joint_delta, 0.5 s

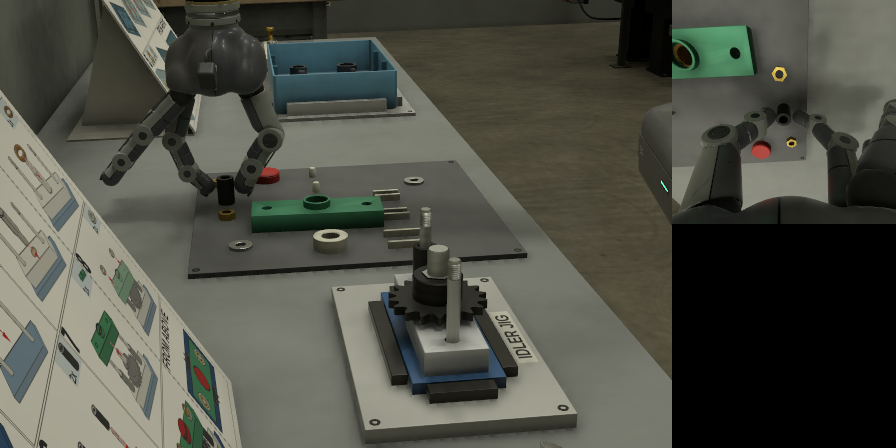R joints 5 33 2 95 -18 61 -24, 637 -36 899, 0 0 -100, 100 9 0, 22, tips 0 -23 176, 30 125 156, 0 22 178, -30 124 157. Torso joints 695. Camera 372 994 1231, 12 -93 -35, -99 -12 -2

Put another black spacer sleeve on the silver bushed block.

R500500500500500500500478t500520492i500494505m500472489r500496504
